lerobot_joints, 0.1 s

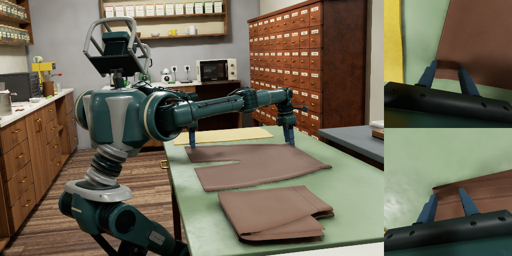R joints 98 36 -106 43 -82 82 -132, 629 -403 829, 10 -8 -99, -66 -75 -1, 47. L joints 99 10 -97 97 99 -83 44, 391 -34 824, -1 0 -100, -67 -74 0, 46. Torso joints 242. Base. Camera -943 -1254 1238, 73 66 -18, 66 -75 -6
{"right_j1.pos": 98.0, "right_j2.pos": 36.4, "right_j3.pos": -106.3, "right_j4.pos": 43.4, "right_j5.pos": -82.1, "right_j6.pos": 81.7, "right_j7.pos": -132.2, "right_grip.pos": 43, "left_j1.pos": 99.3, "left_j2.pos": 9.7, "left_j3.pos": -97.3, "left_j4.pos": 97.4, "left_j5.pos": 98.8, "left_j6.pos": -83.4, "left_j7.pos": 44.5, "left_grip.pos": 42, "t1.pos": 242.0, "forward.pos": 0.0, "left.pos": 0.0, "turn_left.pos": 0.0}

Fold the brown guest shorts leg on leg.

{"right_j1.pos": 97.3, "right_j2.pos": 36.5, "right_j3.pos": -106.4, "right_j4.pos": 43.6, "right_j5.pos": -82.2, "right_j6.pos": 81.0, "right_j7.pos": -132.1, "right_grip.pos": 43, "left_j1.pos": 98.8, "left_j2.pos": 9.7, "left_j3.pos": -97.8, "left_j4.pos": 97.4, "left_j5.pos": 98.2, "left_j6.pos": -82.9, "left_j7.pos": 44.6, "left_grip.pos": 42, "t1.pos": 241.9, "forward.pos": -0.1, "left.pos": 0.0, "turn_left.pos": 0.0}
